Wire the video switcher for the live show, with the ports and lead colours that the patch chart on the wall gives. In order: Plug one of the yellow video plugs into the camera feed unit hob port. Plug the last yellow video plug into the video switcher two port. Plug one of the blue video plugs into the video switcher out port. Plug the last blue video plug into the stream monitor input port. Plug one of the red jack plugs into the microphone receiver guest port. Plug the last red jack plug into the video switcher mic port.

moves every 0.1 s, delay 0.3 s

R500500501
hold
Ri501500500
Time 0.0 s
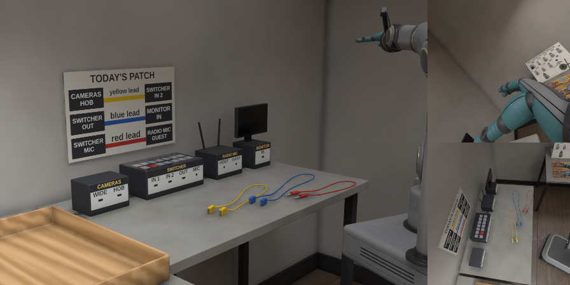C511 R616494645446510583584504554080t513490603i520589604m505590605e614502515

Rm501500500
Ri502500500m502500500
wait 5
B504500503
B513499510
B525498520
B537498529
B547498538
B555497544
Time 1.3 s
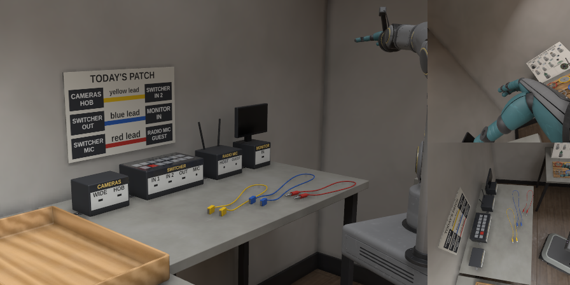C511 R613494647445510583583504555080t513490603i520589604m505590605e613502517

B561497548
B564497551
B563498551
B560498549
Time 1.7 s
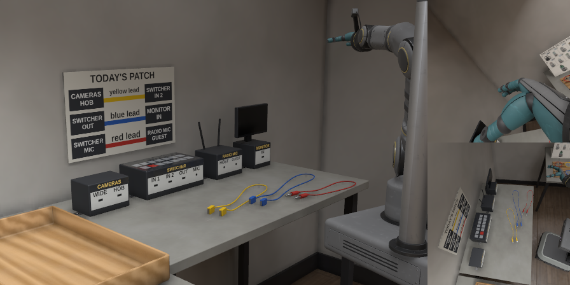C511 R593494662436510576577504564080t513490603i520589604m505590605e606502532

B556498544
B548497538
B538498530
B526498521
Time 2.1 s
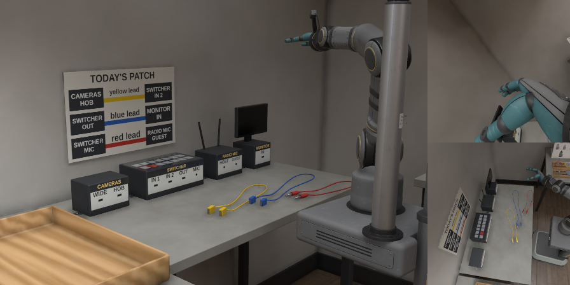C511 R557494681424510565565504576080t513490603i520589604m505590605e591502557

B513499511
hold
hold
hold
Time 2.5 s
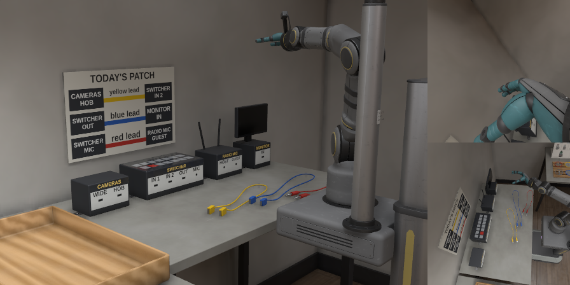C511 R540495688420511559559504580080t513490603i520589604m505590605e585502565

hold
hold
hold
R496511496498497497500t500503501i500494501m500497500
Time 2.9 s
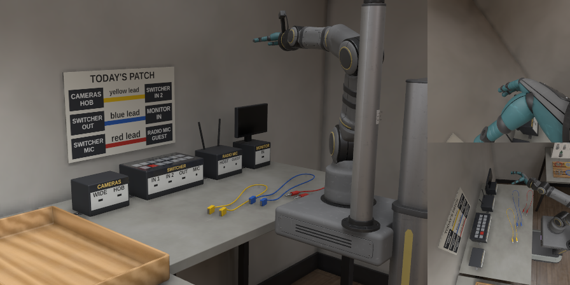C511 R539494688419510558559504581080t513490603i520589604m505590605e585502565

R491522491495493493500t500508501i500489501m500491500
R486535486491487487500t500511501i500486501m500488500
R482542483488482483500t500512500i500488500m500488500
R480548482486477480500t500511500i500489500m500488500
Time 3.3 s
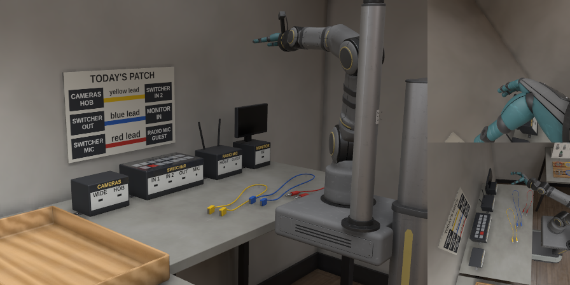C511 R539496687419512557558504582080t513491604i520585605m505588605e585502565

R478550481485474479500t500511500i500489500m500488500
R476551480487471479500t500513500i500489500m500488500
R476551479488469480500t500512500i500489500m500488500
R475551479491468482500t500511500i500494500m500493500
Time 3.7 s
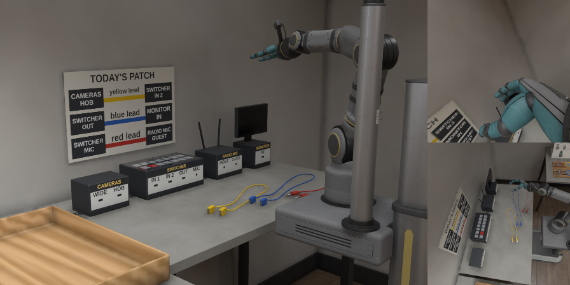C511 R533509681414533538542506590053t513505605i520570606m505573605e594501567

R475551479493467485500t500503500i500496500m500495500
R475551478495467487500t500503500m500496500
R476551477496467489500t500503499i500497499m500497499
R476550476498467491500t501515496i499492498m500493497
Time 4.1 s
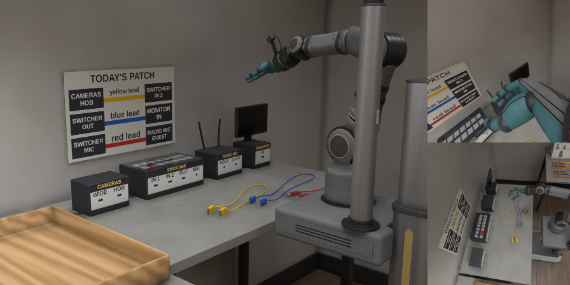C511 R526526673416554505513512598028t513519605i520558606m505560605e602500576

R476549476500468493500t500503500i500499500m500498500
R477549476501469495500t501510498i500496499m500495499
R477549476503470496500t499494502i501504501m500503502
R478549475504471498500m500503501
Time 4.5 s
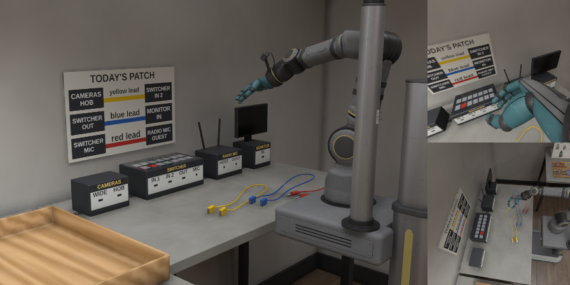C511 R518542665427563474479516596015t513526603i519553604m505555604e603498587

R478550474505471499500i500504501
R478551473505472500500
R478553471506472501500
R479556470507473502500
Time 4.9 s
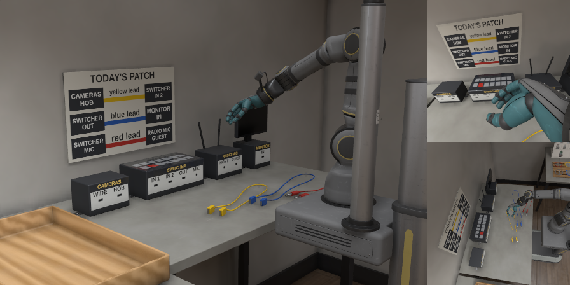C511 R511558656442566453450516585020t513523604i520556605m505556605e595497595

R479559468509474503500
R480562467509476504500
R481563467509478504500
R484563470508481503500
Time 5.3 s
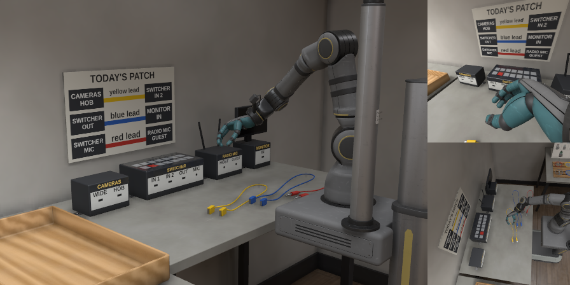C511 R505575647457570442427511567022t512522605i520557605m505557605e579498600

R487560473507485502500
R490552479505490501500
R494541486
R497527492
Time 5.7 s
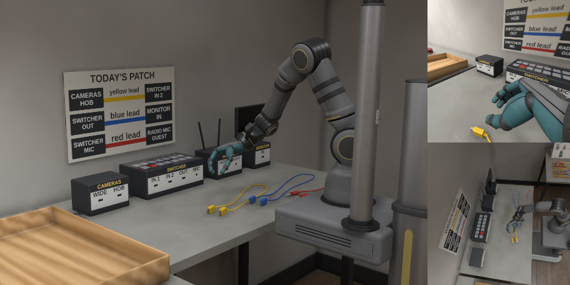C511 R499597636470574440412502547022t512522605i520557605m505557605e559506606

hold
hold
hold
hold
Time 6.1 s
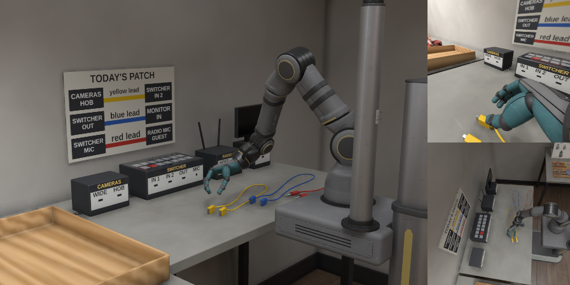C511 R497607632472576441410500543022t512522605i520557605m505557605e553510608

hold
R499507500
R499514499500501500500
R499519497500502500500
R499520497
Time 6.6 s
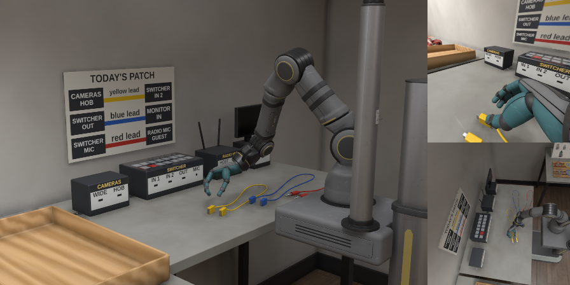C511 R497608632472576441410500543022t512522605i520557605m505557605e552511608

R498518496
R498517495
R497515494
R497513494
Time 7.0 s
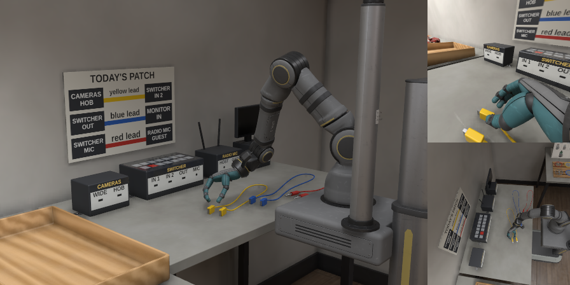C511 R496615631471576441410500544022t512522605i520557605m505557605e548515610

R498509496
hold
hold
Rt500505500i500497500m500497500
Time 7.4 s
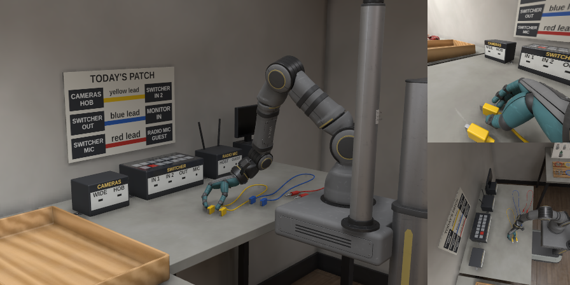C511 R495619629471576441410500544022t512522605i520557605m505557605e546517611

Rt500507500i500495500m500495500
Ri500494500m500495500
Rt500506500i500494500m500495500
Rt500506500i500494500m500495500
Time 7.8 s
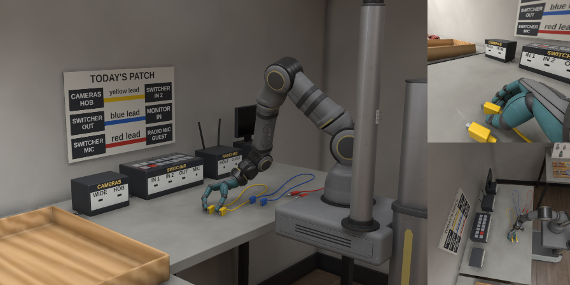C511 R495620629471576441410500544019t512524605i520555606m505556605e546517611

Rt500502500i500497500m500495500
Rt501505498i500497499m500498499
Rt502513495i499494497m500495497
Rt502520492i498491496m499493496
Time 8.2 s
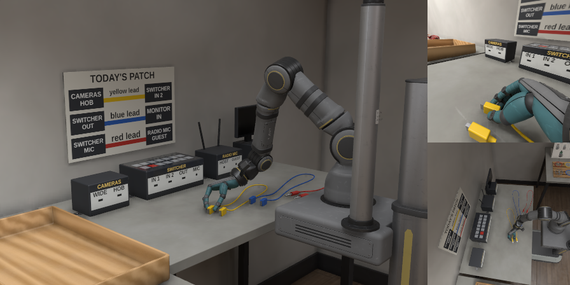C511 R495619629471576442410500544009t512529605i520550606m505551606e546517611

Rt502521491i498490496m499491495
Rt501514495i498492497m499494497
Rt502514495
hold
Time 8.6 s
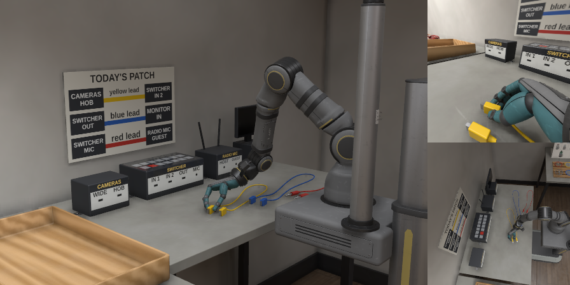C511 R495620629471576442410500544007t512530604i520549605m505550605e545517611

hold
hold
R500489500
R499477500499501500500
R495464501494505501500
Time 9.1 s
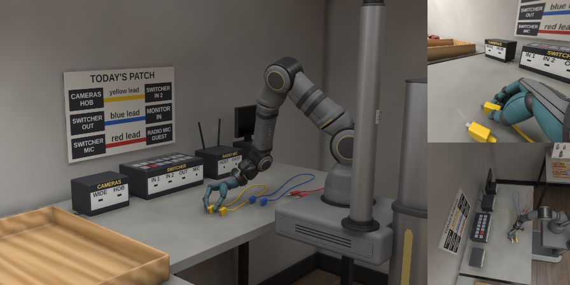C511 R495620629471576442410500544007t512530604i520549605m505550605e546517611

R490458502487509502500
R482460503479515502500
R475466503473520501500
R469474502469523499500
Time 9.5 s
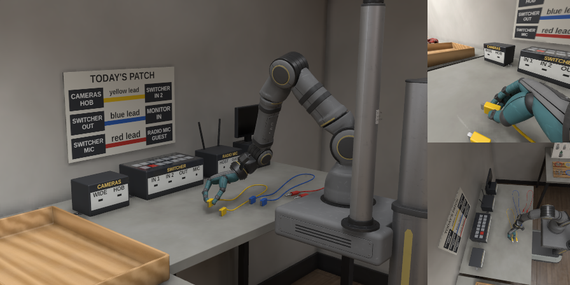C511 R494611629468573439412502548007t512530604i520549605m505550605e551512609

R466480501467525497500t502517494i499491497m500493497
R465484500467526495500t502519492i499490496m500492496
R466488499467526494500t502520492m500491496
R466491498468525492500
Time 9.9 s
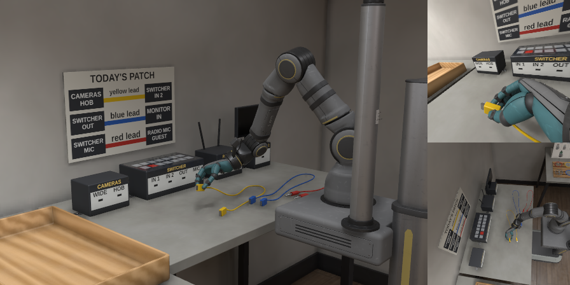C511 R486602629455555430423516562007t512530604i520549605m505550605e553510608

R466493496468525491500
R467496495469525490500
R468498494469525490500
R468500494469524490500e491505494
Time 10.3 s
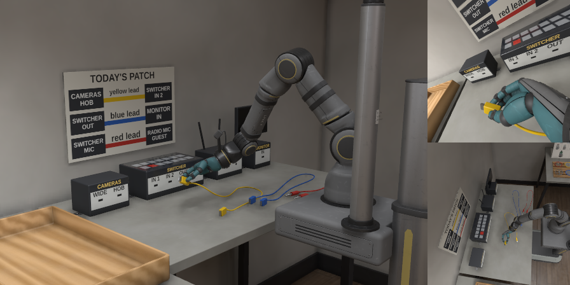C511 R475597629438533429444545569006t512530604i521549605m506550605e552511607

R469503494469524490500
R469506493469524490500
R469509492469524490500
R469513492469524490500t504519492
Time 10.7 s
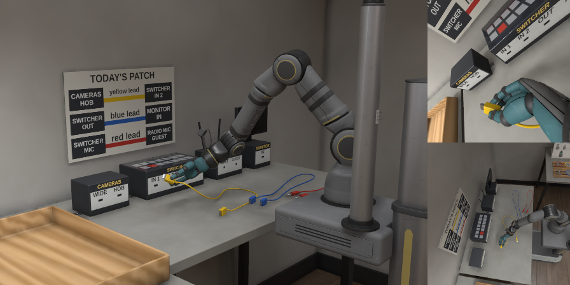C511 R464596627423518438467572561006t512530604i521549605m506550605e550512606

R468517492469525491500
R466523494469526492500
R464528496469527493500
R461531503472525495500
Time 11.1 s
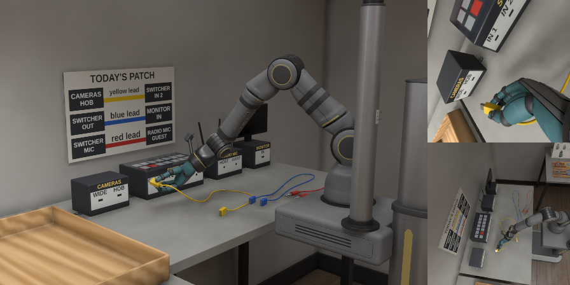C511 R452600625410508458492593535006t512530604i521549605m506550605e545516606

R459530511476523497500
R463522518483516498500
R469513521490510499500
R480506518
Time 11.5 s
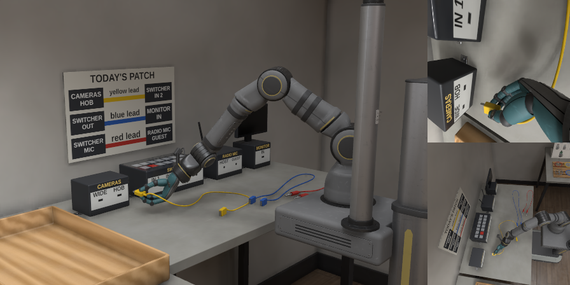C511 R441608625402504479503600509006t512531604i521549605m506550605e539523608

hold
Rt503516494i498491497m499492496
Rt503514496i498492498m499493497
hold
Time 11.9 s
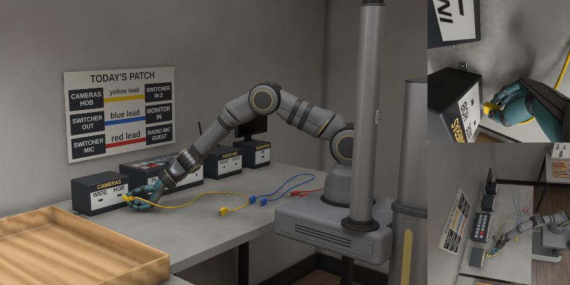C511 R432612631401504490504600497006t512531604i521549605m506550605e534533611

Rt503514495
Ri498492497m500494497
hold
R500498501
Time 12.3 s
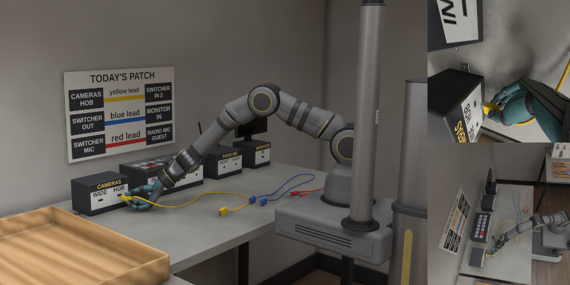C511 R431612632401504490504600496007t513530605i520549606m505550605e533535612

hold
hold
hold
hold
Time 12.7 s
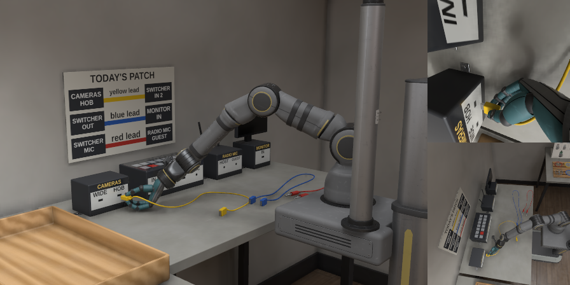C511 R431612632401504490504600496007t513530605i520549606m506550605e533535612

R500499502500502502500
R499500503500504503500
R498500504
R497500505
R496499505501501501500
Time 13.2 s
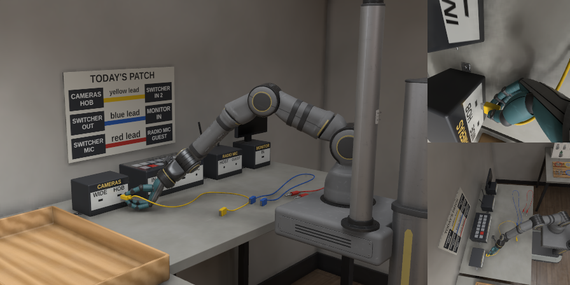C511 R431612632400503491503600497007t513530605i520549606m506550605e533534612

R496499505
R495499505t501514495
R496499505
R497499504
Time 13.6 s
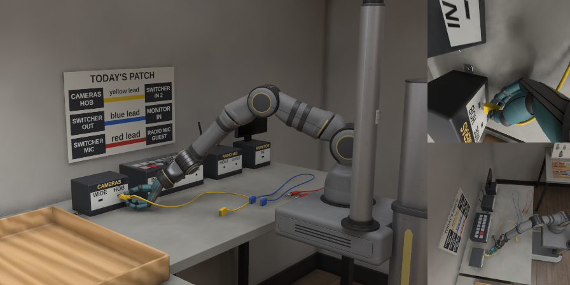C511 R430612634400501494501600497007t513530605i520549606m506550605e533536612

Rt502515495
Rt503517493i498491496m499493497
Rt503519493i498490496m499492497
Rt503520492i498489496
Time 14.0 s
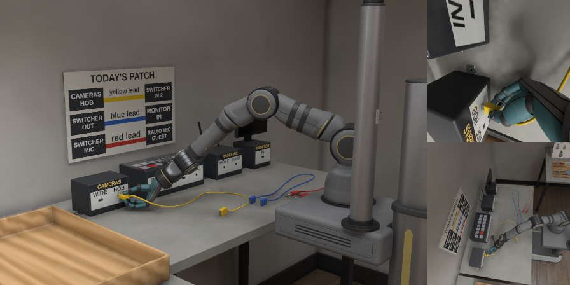C511 R429612634400501493501600497007t512530604i520549606m506550605e533537613

Ri499489496
Rt504521491i499488495m500490495
R498498503t504522490i498487495
R497498504t504523490
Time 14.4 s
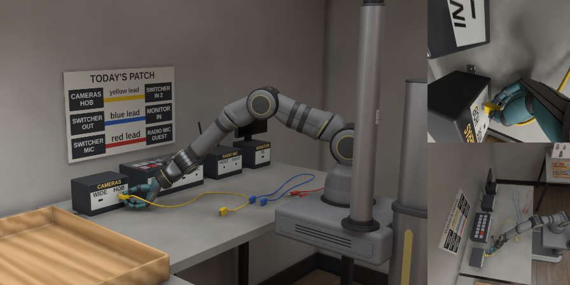C511 R429612634400501493501600497006t512531604i519550605m505550605e533537613

R496497505
R496497506
R495497506
R494497506
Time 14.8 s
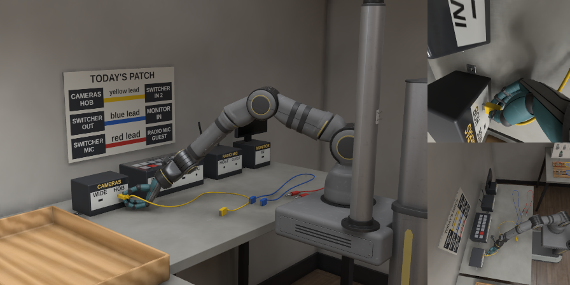C511 R429612635400501493501600497006t511531604i519549605m506550604e533537613

R493497507
R493497507
R493497508
R493497507
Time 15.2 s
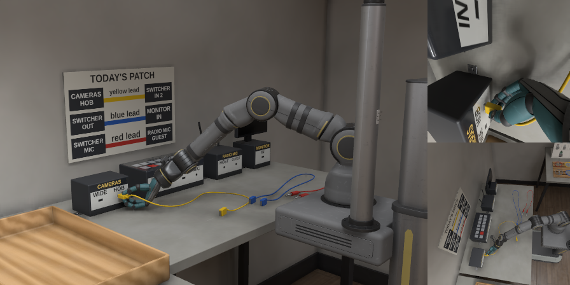C511 R428612635400501493502600497006t511531604i519549605m506550604e532538613

hold
hold
hold
hold
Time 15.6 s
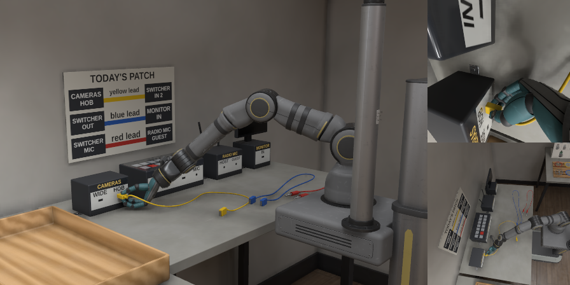C511 R427612636400501493502600497006t510531604i519550605m506550604e532539613

R497497504
R500498501
R502498499
R503498498
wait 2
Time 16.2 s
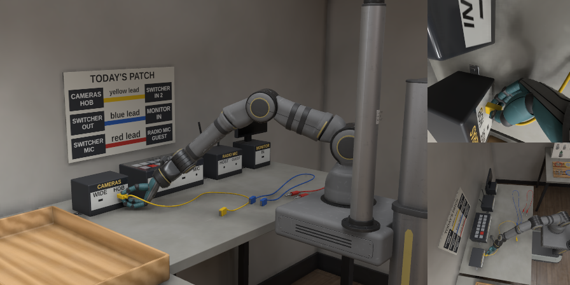C511 R427612636400501493502600497006t511531604i519550605m506550604e532538613

hold
hold
R502499500
hold
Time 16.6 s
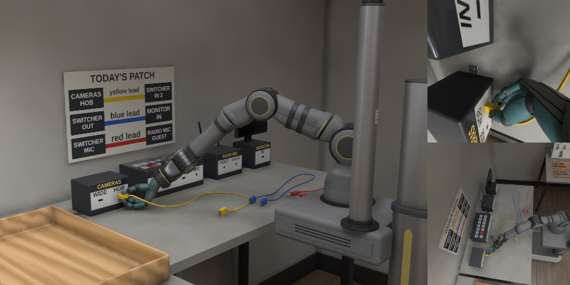C511 R428612636400501494501600497006t512531604i519550606m506551605e532538613

Rt502522490i498487495m499489495
hold
Rt501517493i499490496m499492496
Rt501506498i500497499m500497499
R501498501t500499500i500501500m500501500
Rt500499500i499501500m500501500
Rt500498500i499502500m500502500
Rt500498500i499502500m500502500
Rt500495500i500504500m500504500
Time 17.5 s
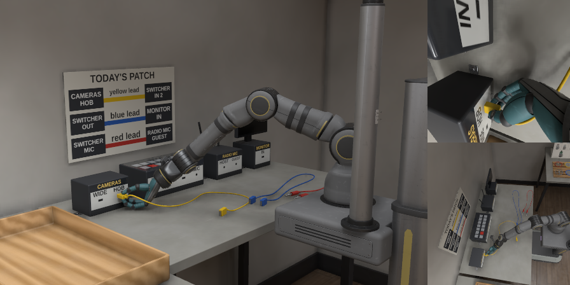C511 R428612635400501494501600497009t512530604i520552606m506552605e532538613

hold
Rt501496500i501501499m499502500
R502500500m499499500
R511499501
